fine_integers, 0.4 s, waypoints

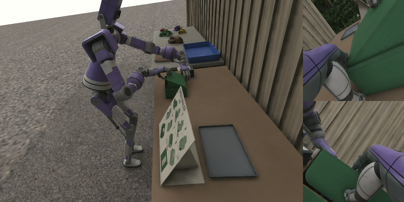R 446 6 914, 66 11 -74, 73 12 67, 40, tips 14 19 123, 21 74 124, 4 75 125, -13 71 121. L 584 99 826, 1 -30 -95, -20 93 -30, 60, tips 15 -9 124, 21 -84 126, 4 -84 125, -13 -85 122. Base. Camera 453 -1324 1532, -11 84 -53, 99 4 -13
44595,628,91364,16613,19494,7522,4008,1421,1911,12335,2096,7370,12450,406,7467,12517,-1257,7148,12134,58354,9885,82615,3098,-30639,4783,6015,1523,-890,12386,2135,-8411,12553,401,-8399,12512,-1255,-8477,12172,0,0,0

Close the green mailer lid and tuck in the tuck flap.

43081,470,89062,17697,20819,5730,5179,1532,1359,12465,2095,7981,12583,405,7990,12518,-1258,8085,12135,58287,9980,82721,2982,-30674,4765,6032,1531,-899,12388,2228,-8389,12572,404,-8414,12515,-1252,-8493,12173,-15,10,1
